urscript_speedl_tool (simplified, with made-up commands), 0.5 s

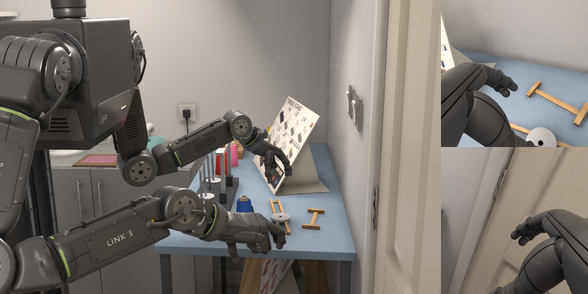R 53 416 841, 26 88 39, 94 -32 10, 68, tips 12 -1 105, 20 80 105, 5 80 105, -8 34 55, -18 33 50. L 155 454 1381, 24 94 -24, -69 0 -72, 72, tips 12 3 104, 20 -82 106, 6 -82 105, -8 -34 55, -18 -33 50. Base. Camera 1449, -1 25 97, 100 3 0

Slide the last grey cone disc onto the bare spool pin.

right: speedl(in_tool([0.000, 0.000, 0.000, 0.00, 0.00, 0.00]), a=5)
right: rq_move(39)
right: set_thumb([0.000, 0.000, 0.000])
right: set_index([0.000, 0.000, 0.000])
right: set_middle([0.000, 0.000, 0.000])
right: set_ring([0.000, 0.000, 0.000])
right: set_little([0.000, 0.000, 0.000])
left: speedl(in_tool([-0.036, -0.004, 0.096, 0.01, 0.01, 0.00]), a=5)
left: rq_move(26)
left: set_thumb([0.000, 0.000, 0.000])
left: set_index([0.000, 0.000, 0.000])
left: set_middle([0.000, 0.000, 0.000])
left: set_ring([0.000, 0.000, 0.000])
left: set_little([0.000, 0.000, 0.000])
set_base([0.000, 0.000, 0.000])
